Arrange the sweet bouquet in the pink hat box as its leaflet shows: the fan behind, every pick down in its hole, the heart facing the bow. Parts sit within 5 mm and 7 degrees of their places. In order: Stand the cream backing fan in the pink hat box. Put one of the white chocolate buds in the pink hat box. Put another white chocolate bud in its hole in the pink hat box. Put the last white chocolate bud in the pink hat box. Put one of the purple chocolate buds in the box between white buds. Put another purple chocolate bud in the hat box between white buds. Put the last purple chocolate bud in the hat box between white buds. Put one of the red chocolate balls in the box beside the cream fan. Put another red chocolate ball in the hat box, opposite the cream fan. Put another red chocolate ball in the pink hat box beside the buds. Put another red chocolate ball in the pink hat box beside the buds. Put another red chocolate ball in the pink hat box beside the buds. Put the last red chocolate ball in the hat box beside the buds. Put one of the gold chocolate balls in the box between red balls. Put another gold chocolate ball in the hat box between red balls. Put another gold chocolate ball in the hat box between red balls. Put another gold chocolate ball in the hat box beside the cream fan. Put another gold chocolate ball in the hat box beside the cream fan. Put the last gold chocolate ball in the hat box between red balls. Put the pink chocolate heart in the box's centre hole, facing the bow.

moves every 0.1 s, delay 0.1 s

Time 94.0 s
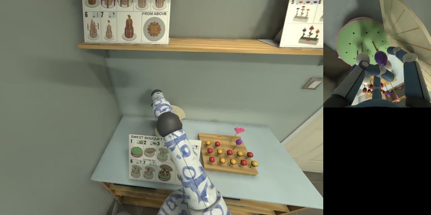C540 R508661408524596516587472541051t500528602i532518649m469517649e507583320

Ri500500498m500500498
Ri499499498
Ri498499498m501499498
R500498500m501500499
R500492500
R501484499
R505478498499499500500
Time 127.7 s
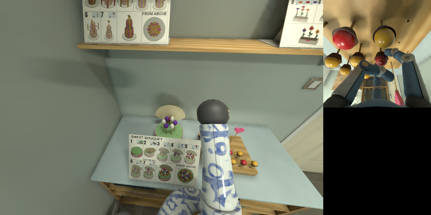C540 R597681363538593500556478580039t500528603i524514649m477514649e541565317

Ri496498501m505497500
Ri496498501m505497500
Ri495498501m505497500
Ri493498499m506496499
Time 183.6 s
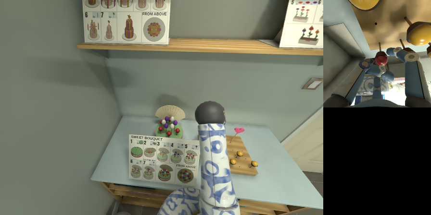C540 R578681341493592461570477432045t500528603i528516647m472516647e541569320

Ri496498501m504498501
Ri496498501m504498501
Ri496497501m504498501
Ri496497501m504498501
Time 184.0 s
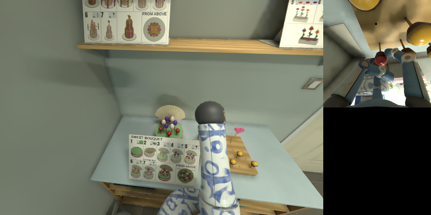C540 R578681341493592461570477432039t500528603i523514648m477514648e541569320

Ri496497501m504497501
Ri496498501
Ri495498500m505497500
Ri493498499m506497499
Rm506498499
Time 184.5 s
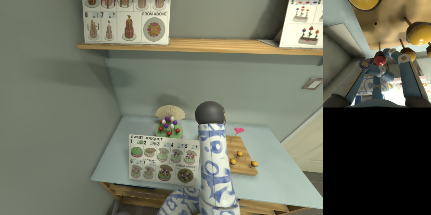C540 R578681341493592461570477432037t500528603i522512650m477512650e541569320

hold
hold
hold
R500500500
R500494500
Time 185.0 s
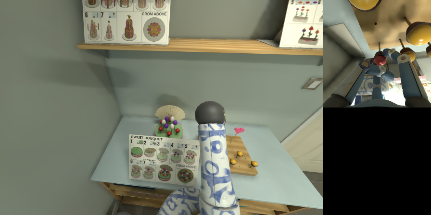C540 R578681341493592461570477432036t500528603i521512650m477512651e541569320

R500487499
R500477499
R500469500500499499500
R498466503500497500500
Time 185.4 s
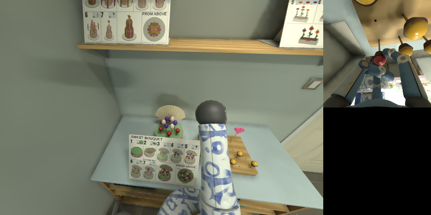C540 R578674340494592462570477432036t500528603i521511651m477511651e540564316

R496469505500495500500
R494476507499491500500
R492483508499487500500
R491488509500484500500
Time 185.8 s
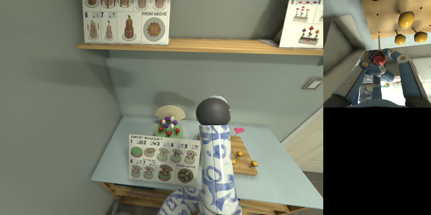C540 R576663343498592461576476440036t500528603i521511651m477511651e537560312

R490489510500482500500
R489491510499481500500
R489492510499481500500
R490493509500481500500
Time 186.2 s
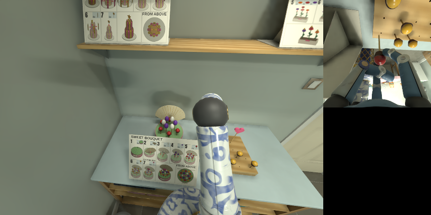C540 R572658347508592462589476462036t500528603i521511651m477511651e534558310

R490494509500481500500
R490495508500481500500
R491495508500481500500
R492495508500481500500
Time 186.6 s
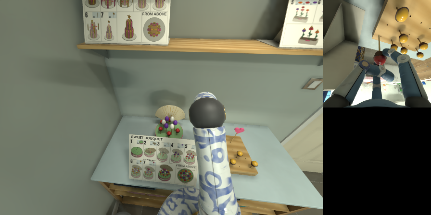C540 R568656350518592465596476487036t500528603i521511651m477511651e531556307

R491496508500480500500
R492496507500481500500
R492496507500481500500
R492496507500481500500
